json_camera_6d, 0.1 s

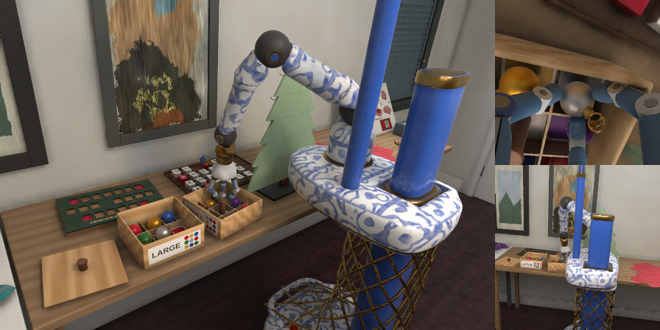R -88 105 1292, -7 81 58, 85 -26 46, 33, tips 0 -26 146, 22 12 146, -20 12 146. Base. Camera 707, 6 -90 -43
{"arm": {"position": [-0.088, 0.105, 1.292], "rotation": [-0.518, -0.528, 0.673, 0.853, -0.257, 0.455], "gripper": 0.033, "thumb": [0.000, -0.026, 0.146], "index": [0.022, 0.012, 0.146], "middle": [-0.020, 0.012, 0.146]}, "base": [0.000, 0.000, 0.000]}

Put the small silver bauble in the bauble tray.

{"arm": {"position": [-0.089, 0.106, 1.292], "rotation": [-0.518, -0.528, 0.673, 0.853, -0.257, 0.455], "gripper": 0.037, "thumb": [0.000, -0.028, 0.146], "index": [0.023, 0.013, 0.146], "middle": [-0.023, 0.013, 0.146]}, "base": [0.000, 0.000, 0.000]}
